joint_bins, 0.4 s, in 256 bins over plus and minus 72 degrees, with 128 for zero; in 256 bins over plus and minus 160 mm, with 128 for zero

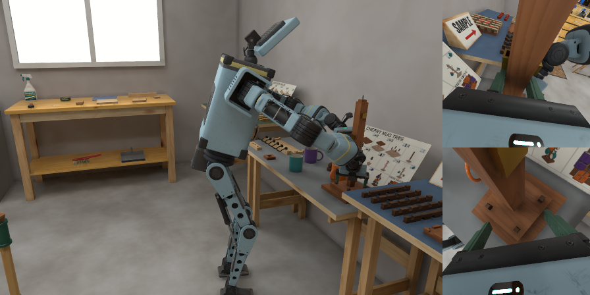R joints 76 57 -87 83 107 -40 -56, 518 -298 83, 24 52 -82, 91 -42 0, 110. L joints 81 -4 -81 60 101 -18 -40, 545 -254 255, 24 -92 -31, -97 -25 1, 38. Torso joints 476. Base. Camera -169 -1728 706, 5 95 -29, 100 -5 0

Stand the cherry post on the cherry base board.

128 128 128 128 128 128 128 255 124 126 131 124 130 127 120 65 128 128 128 128
